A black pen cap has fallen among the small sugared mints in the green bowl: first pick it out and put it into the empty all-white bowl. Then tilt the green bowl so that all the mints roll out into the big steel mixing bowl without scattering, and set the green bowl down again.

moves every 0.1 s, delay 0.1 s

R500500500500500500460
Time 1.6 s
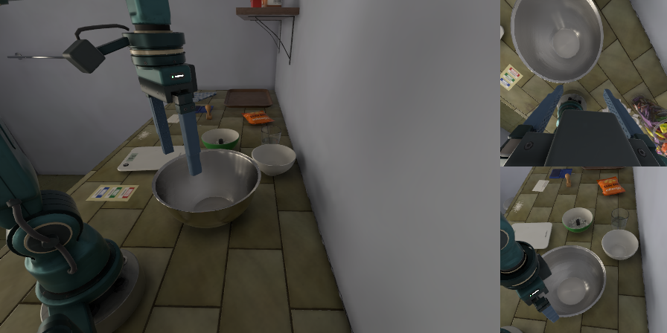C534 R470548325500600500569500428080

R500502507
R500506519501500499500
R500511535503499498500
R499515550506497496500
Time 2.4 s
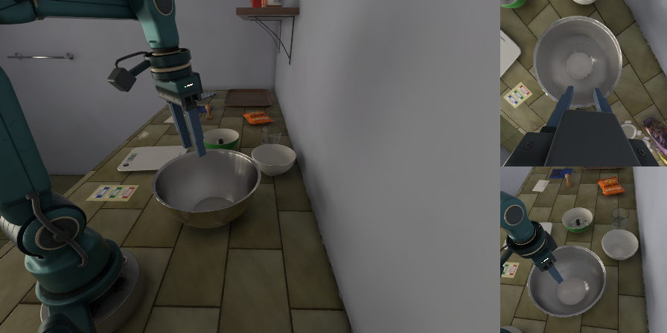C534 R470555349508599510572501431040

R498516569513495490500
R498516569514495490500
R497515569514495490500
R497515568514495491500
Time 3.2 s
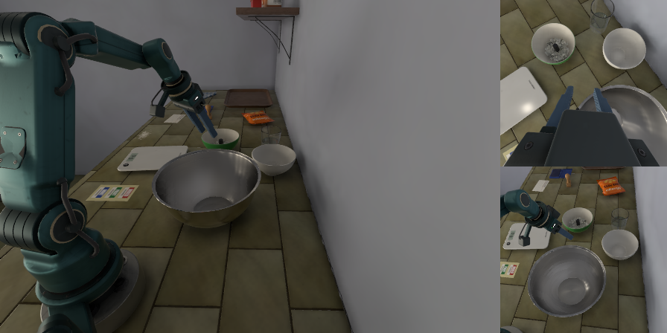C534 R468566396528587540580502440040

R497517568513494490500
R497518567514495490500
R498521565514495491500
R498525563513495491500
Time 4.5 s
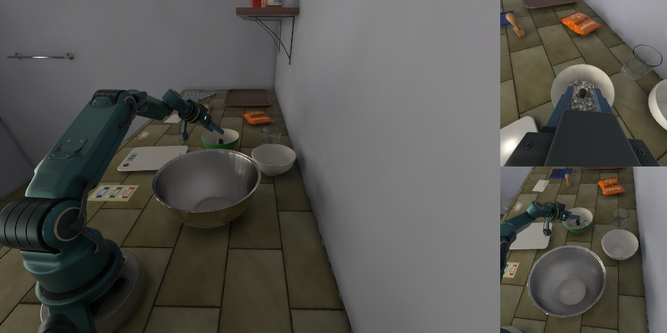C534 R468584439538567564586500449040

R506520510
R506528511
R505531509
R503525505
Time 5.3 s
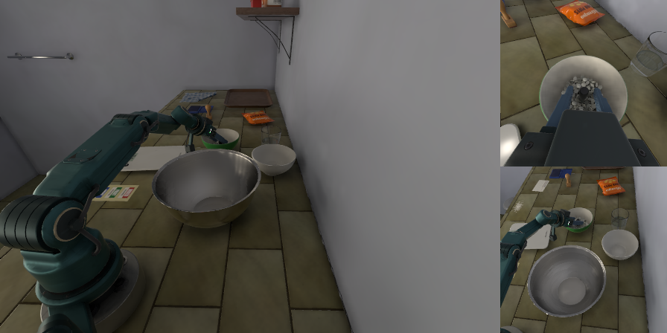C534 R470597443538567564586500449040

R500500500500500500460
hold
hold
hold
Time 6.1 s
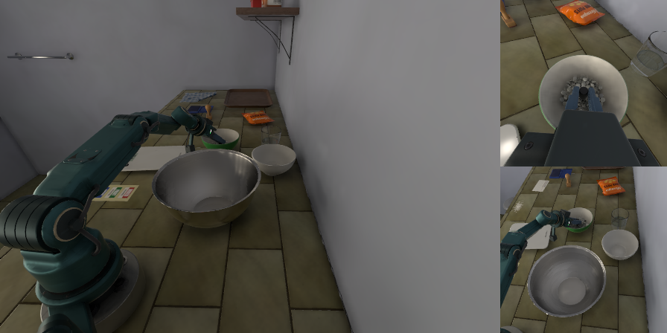C534 R470597443538567564586500449017

hold
hold
hold
hold
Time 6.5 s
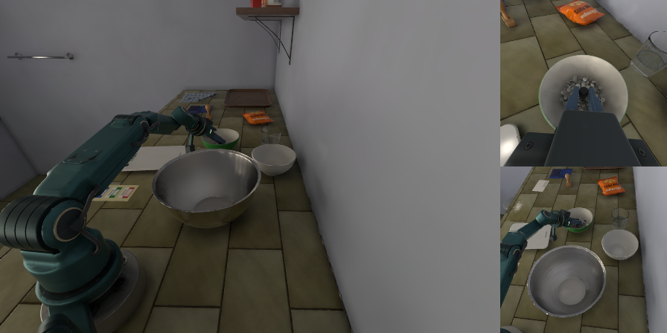C534 R470597443538567564586500449017

R500494500
R501487498
R505473493500502500500
R510463487501506500500
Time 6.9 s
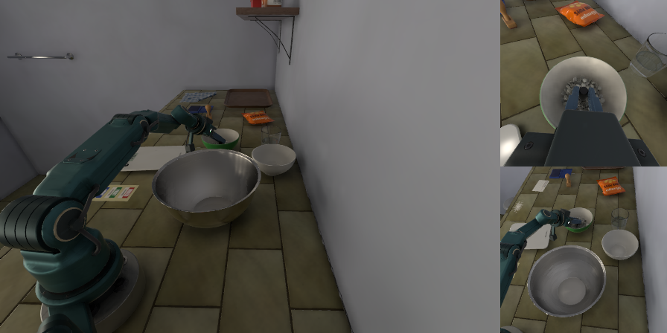C534 R470595443538567564586500449017

R516459479501512500500
R521462473502518500500
R525468469502522501500
R529473467503523501500
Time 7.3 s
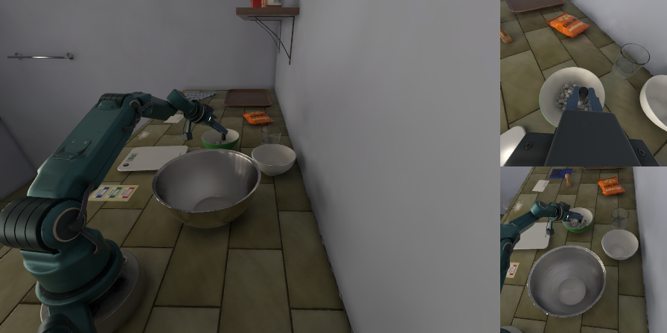C534 R475582436545566560579501439017

R532479465503524501500
R535484465503524500500
R537489465503524500500
R539493466503523500500
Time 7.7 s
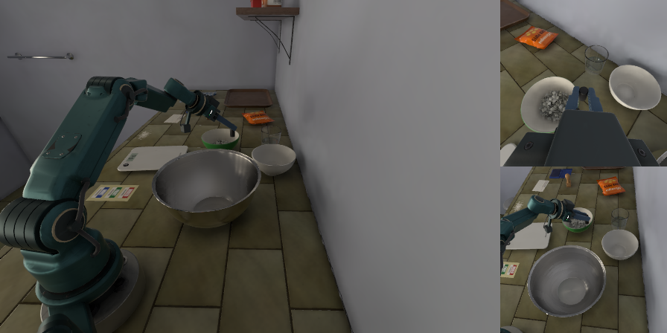C534 R486574425559565547559505419017

R540499467503523501500
R541503469503524501500
R542509472502524501500
R541513475502523500500
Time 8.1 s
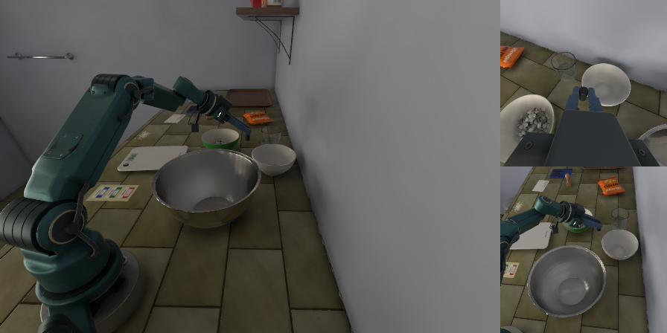C534 R499573413570564532534509406017

R537518481502518500500
R530519487502512500500
R519515493501506500500
R509507497
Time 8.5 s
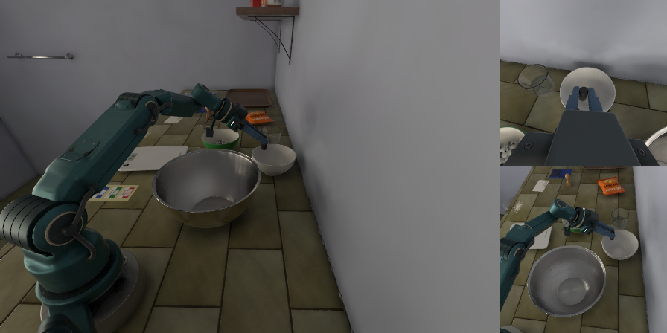C534 R513579406575564516512511401017

R503502499
hold
hold
R504508501
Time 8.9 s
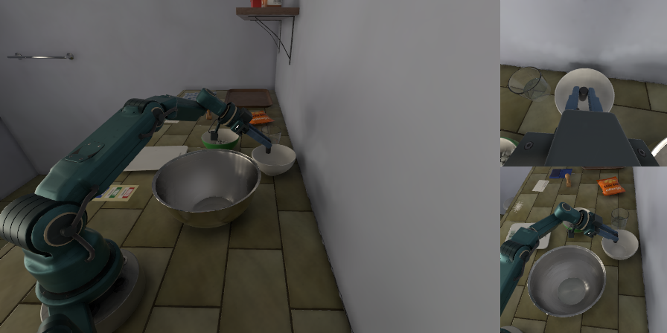C534 R515580405575564515510511401017

R508518502
R511529502
R511535502
R508533501
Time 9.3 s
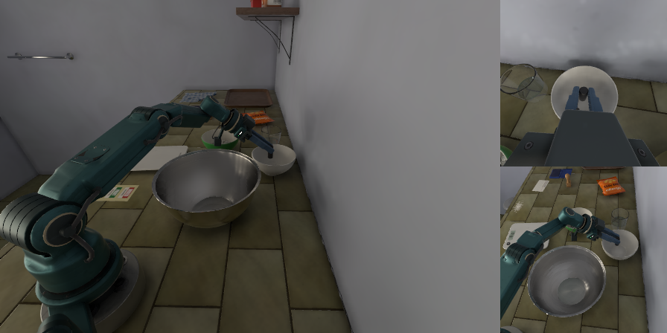C534 R518587405575564515510511401017

R505526501
R502518501
R501511501
hold
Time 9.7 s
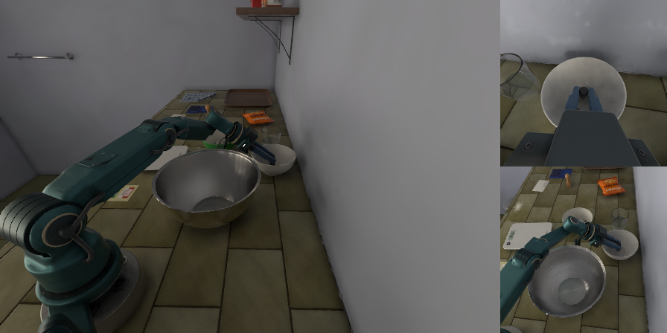C534 R519596406575564515510511401017

R500503500
hold
hold
hold
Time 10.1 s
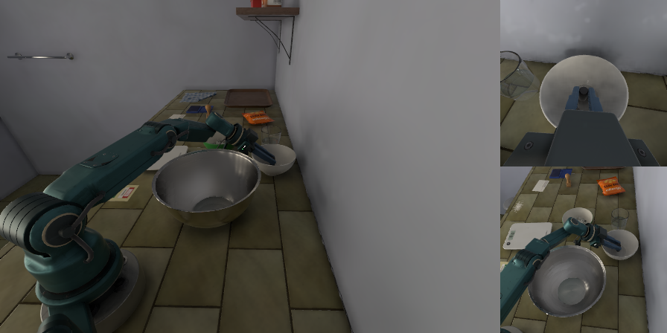C534 R519597406575564515510511401017

R500500500500500500510
R500500500500500500509
hold
hold
R500496500
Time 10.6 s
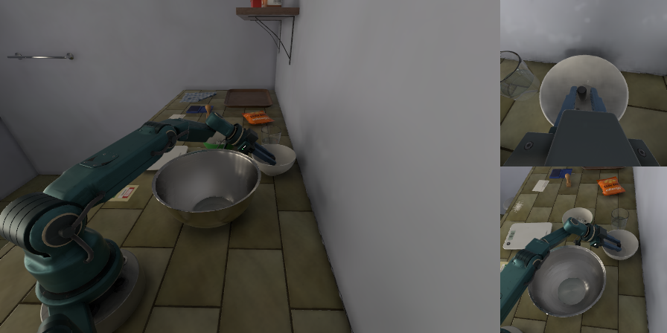C534 R519597406575564515510511401026

R499490500
R493481502500500501500
R483470505500499502500
R469466510501495505500
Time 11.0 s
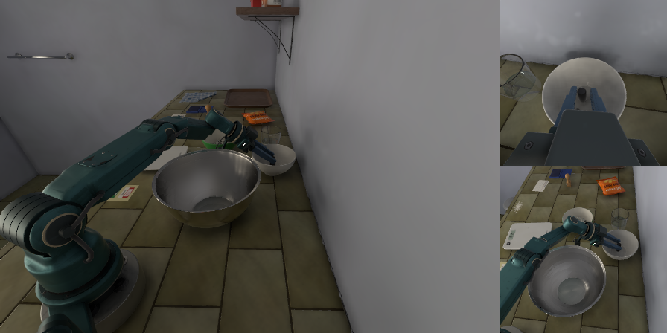C534 R519594406575564515510511401026

R456469514502490509500
R447477517502486512510
R444485517503484513500
R445491517503483512500
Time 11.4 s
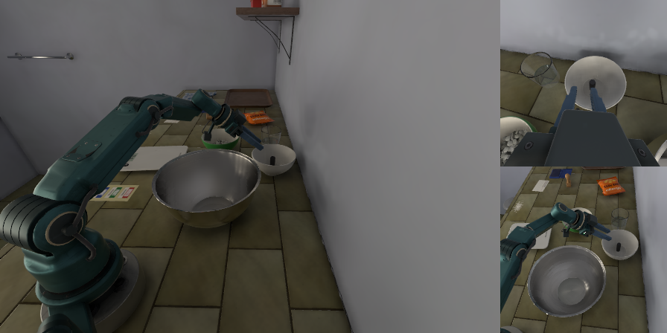C534 R506583410567570523518514403035

R447495515503482512500
R449499515502481511500
R452503514502481510500
R461508515501483508500
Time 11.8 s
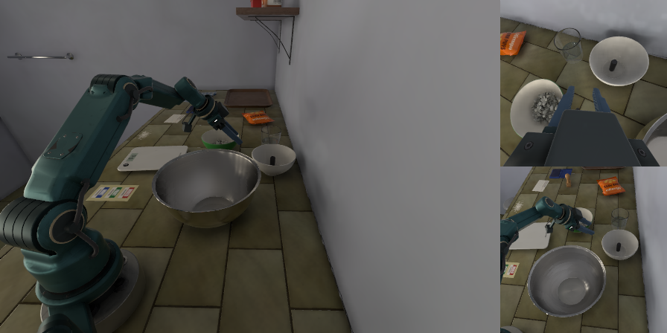C534 R487581416550578538536521409036

R474515515501487507500
R487516513501492504500
R495511508501496502500
hold
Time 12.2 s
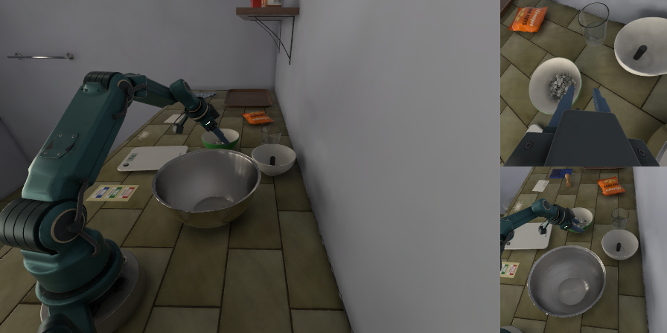C534 R476585421536581547549526417036

hold
hold
R504510505
R508519511
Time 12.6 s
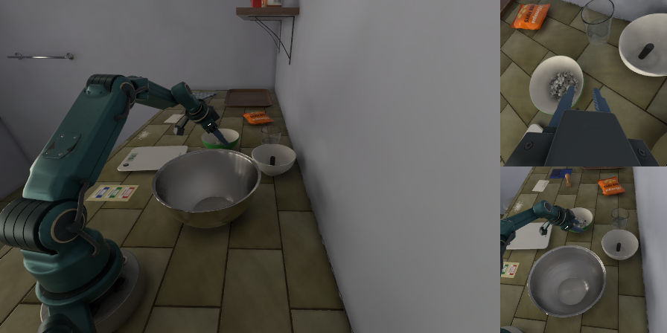C534 R476586422535580548550527418036

R511526515
R512526516
R509521513
R506514508
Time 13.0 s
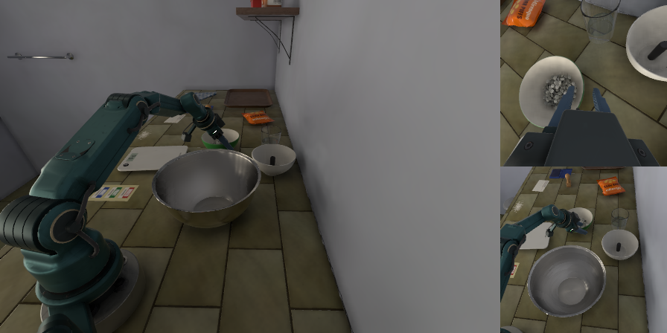C534 R479595427535581547550527418036

R503507504
hold
hold
R500500500500500500464
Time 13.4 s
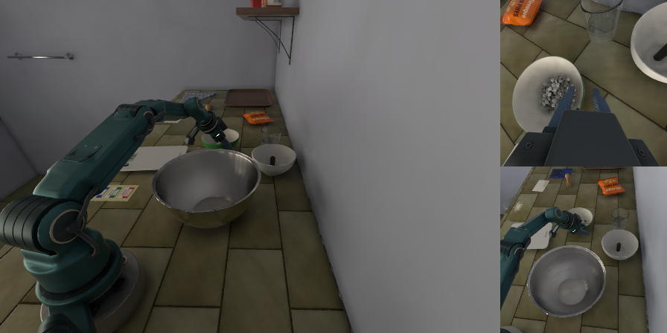C534 R480597429535580548550527418036

hold
hold
hold
hold
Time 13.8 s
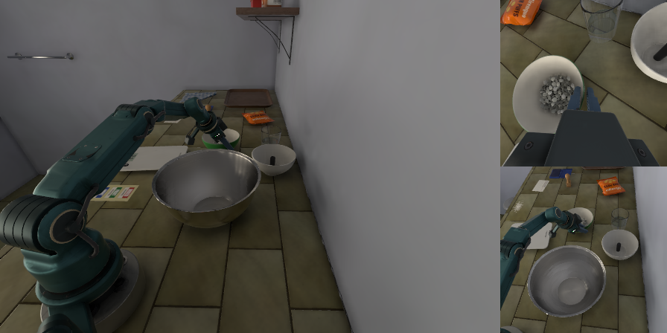C534 R480597429535581548550527418012

hold
R500494500
R501487499
R501471497
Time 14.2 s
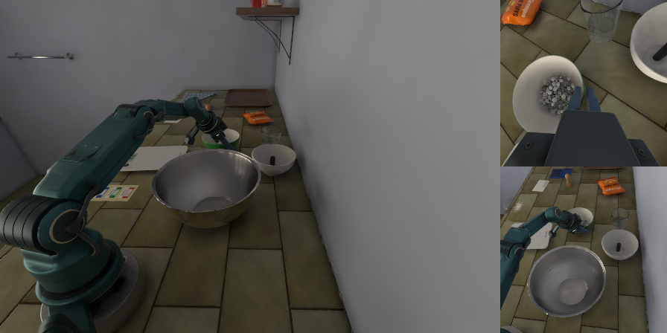C534 R480597428536581547550526417012

R502458493
R503448483500499500500
R504443474
R506446464498499499500
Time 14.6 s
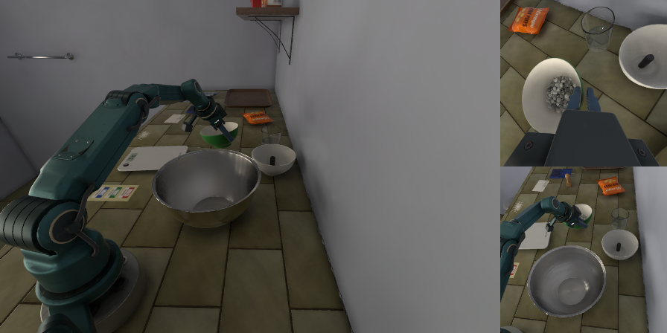C534 R481583424535581547551525418012

R507451456497498499500
R509458450495497498500
R510463445494496497500
R511469442493496497500
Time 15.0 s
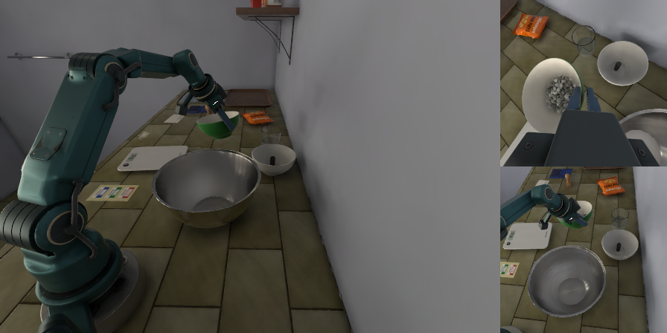C534 R484566409535583544554520418012

R512474439492496496500
R512479437491496496500
R512483435490495495500
R512487434489494495500
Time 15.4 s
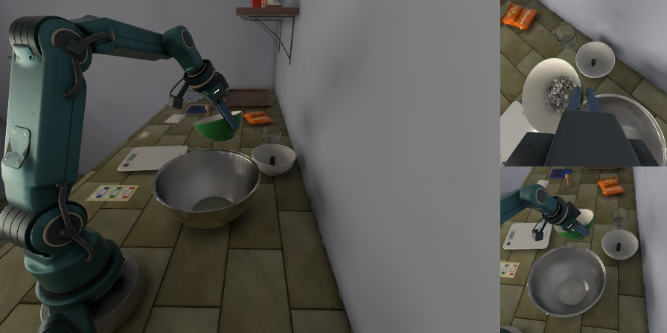C534 R488558388537585537559509420012

R513490433488494494500
R513493433487494494500
R513495433486493493500
R512498435484492492500
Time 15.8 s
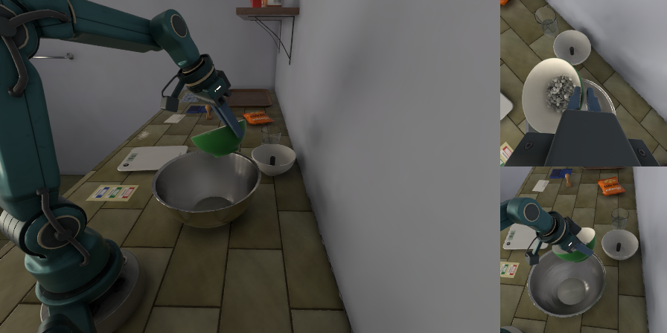C534 R492554365541587527565493425012

R511500439483492491500
R509500448482492490500
R508499458482492490500
R505497471482492490500
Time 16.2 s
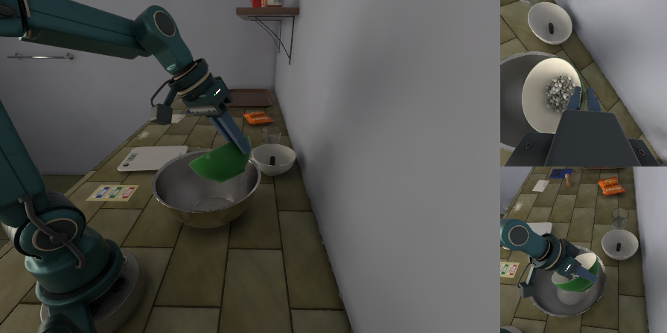C534 R496554344549586514570471435012

R503496482482493490500
R501494493484494491500
R500493500488495493500
R499494502493496496500
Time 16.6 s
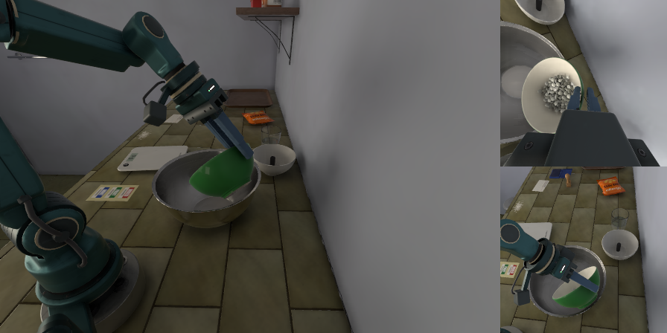C534 R497553338558581501570450449012

R499496502
hold
hold
hold
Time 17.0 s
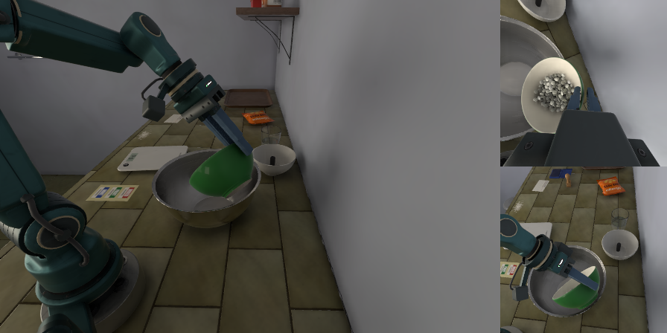C534 R497552339560580499570446454012

hold
hold
hold
hold
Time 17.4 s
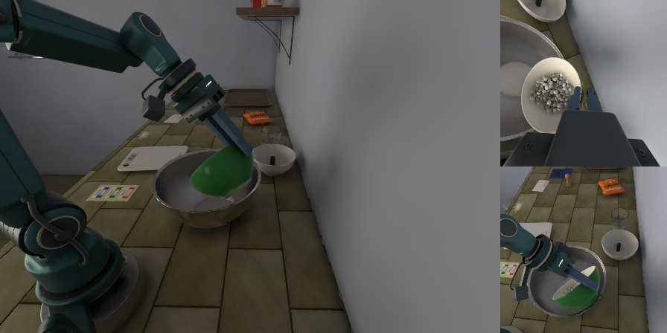C534 R497552339560580499570446454012

R498496503496500498500
R497493506492499495500
R494489511487498491500
R492487514484496489500
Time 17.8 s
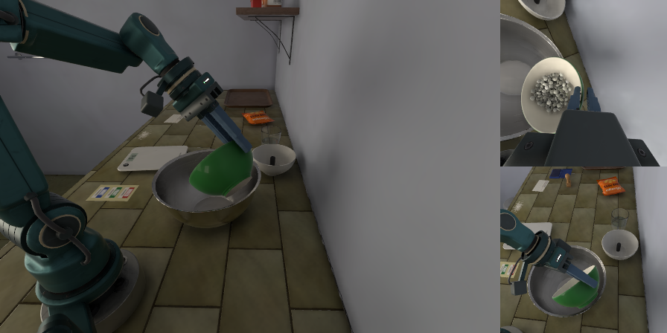C534 R496551340563577494568441457012

R490487516483496488500
R490488517483496488500
R490490517484496488500
R489491516484496488500
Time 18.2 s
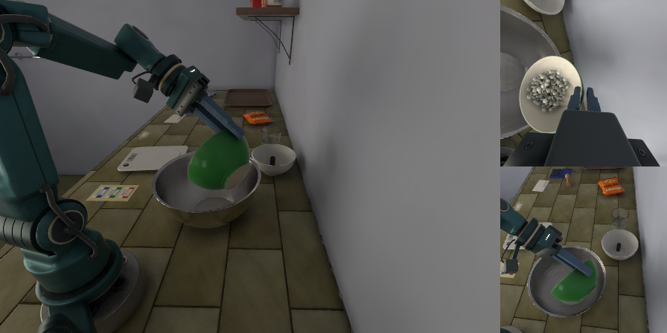C534 R493547346574565483560424474012

R489493516484496489500
R488495516484497489500
R488497516485497489500
R488497516485497489500
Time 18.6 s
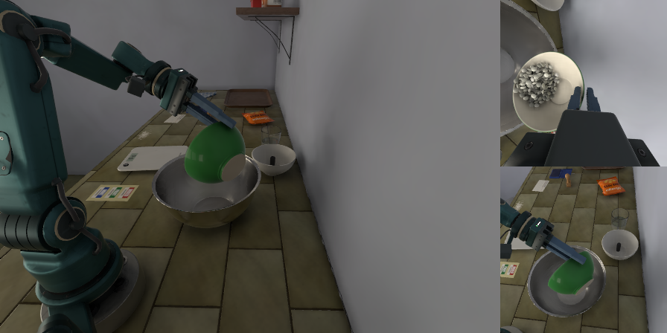C534 R489545352583549475549413492011

R488498517485496489500
R487500517484496489500
R486502517484496489500
R486503516484497490500
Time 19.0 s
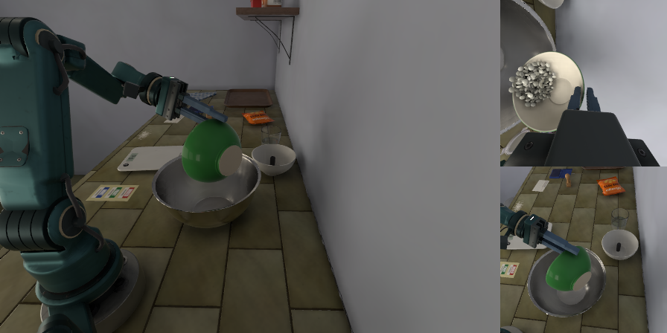C534 R485544357590533471537408511011

R486504516485497489500
R486505515485497489500
R486506515484496489500
R486507514484497490500
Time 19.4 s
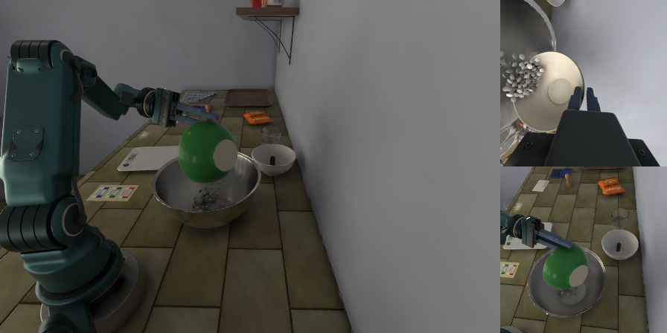C534 R480546363594515470524407529011

R488507512486497491500
R490507509489498492500
R494505505493498495500
R497502503
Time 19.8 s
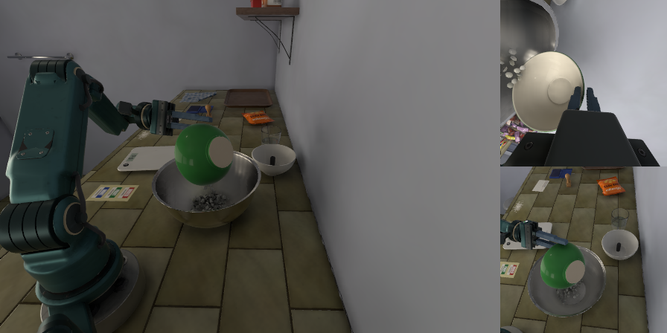C534 R476549367596500472513411544011

hold
hold
hold
R500499500499500499500
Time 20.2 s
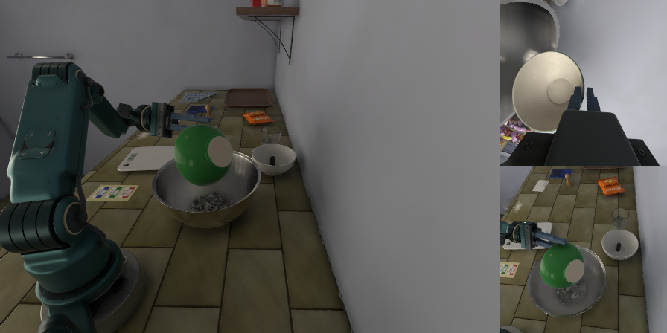C534 R475549367596499472512412545011

hold
hold
hold
R501488500502500501500
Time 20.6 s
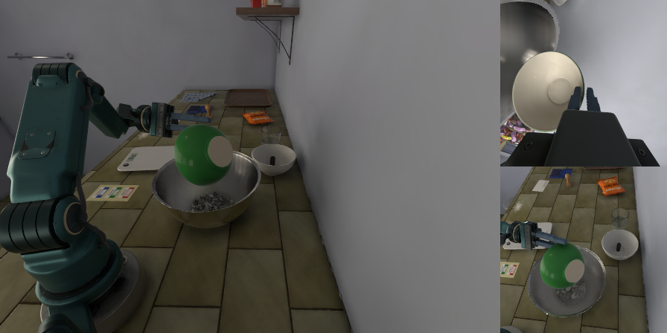C534 R475549367596498472512412546011

R501477500505499503500
R502470501511498506500
R503471502515497508500
R504476503518497510500
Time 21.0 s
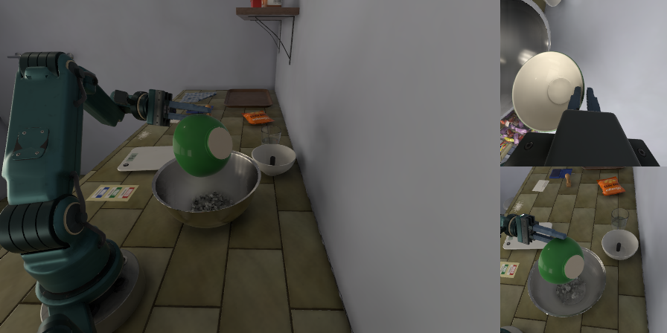C534 R476542368596506474516409538011

R505480503519498511500
R506485505519499512500
R506488507519499513500
R506491509518500513500
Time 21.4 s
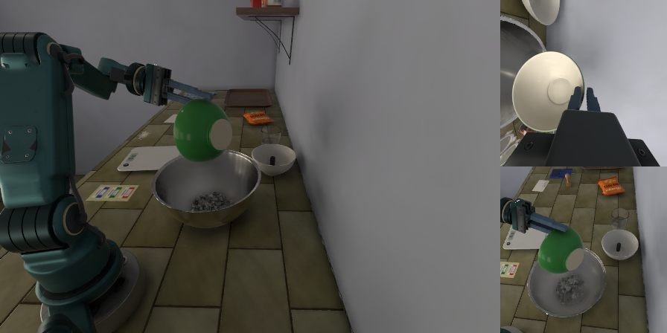C534 R477535369595526480529406516011

R505493510518501513500
R506497512518502514500
R506500513518502514500
R506503514517503514500
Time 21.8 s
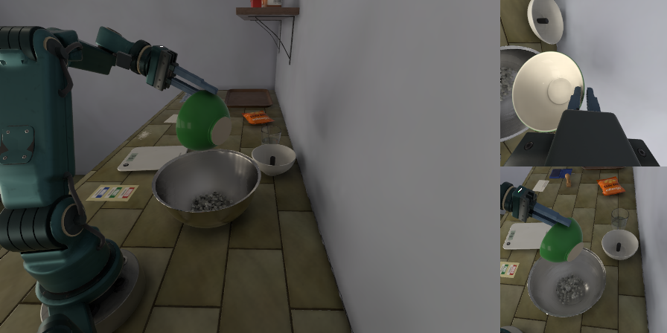C534 R479534373588546487545411495011

R505506515517504514500
R504509516517505515500
R503511517517505515500
R503513518517506514500
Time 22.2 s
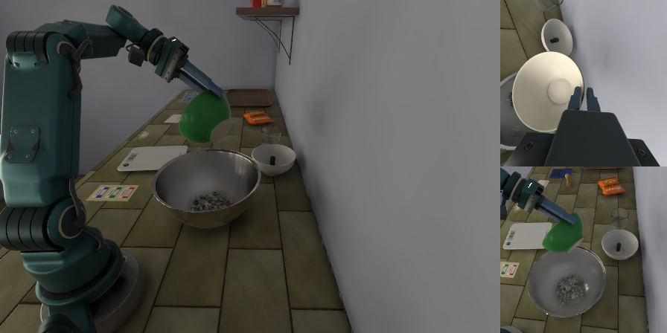C534 R481536378577563494560424474011

R502515518517507514500
R502517519517508514500
R501518519517508514500
R500520520516508514500
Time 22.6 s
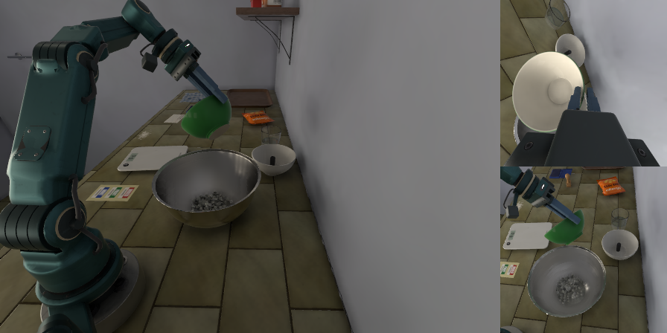C534 R482542384565576502568443455011

R499522520516509514500
R498524521516510514500
R497526522517510513500
R496527523517511513500
